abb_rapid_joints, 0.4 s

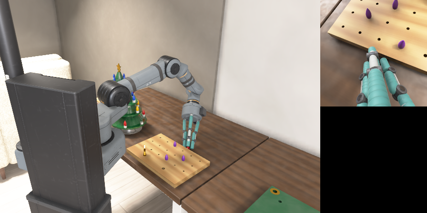R joints 1 30 68 70 -62 102 92, 386 -279 23, -76 -13 -64, -46 80 39, 26. Torso joints 732. Base. Camera -592 -502 664, 85 32 -41, 36 -93 1
MoveAbsJ [1.1,30.1,68.2,70.4,-61.9,101.9,92.4], vmax, fine, tool0;
g_MoveTo 26.1;
Set_torso [731.7];
Set_base [0.0,0.0,0.0];

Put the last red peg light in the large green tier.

MoveAbsJ [1.0,30.2,68.3,70.5,-61.8,101.6,92.7], vmax, fine, tool0;
g_MoveTo 16.0;
